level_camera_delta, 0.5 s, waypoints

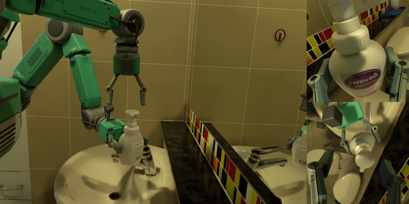R -71 157 708, 1 100 1, 100 -2 9, 80. L -46 283 695, 67 14 -73, -73 0 -68, 85. Base. Camera 384, 1 21 98, 100 -5 0

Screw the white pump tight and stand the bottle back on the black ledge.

R456481522500500497500 L527499568500491499471 B500500500
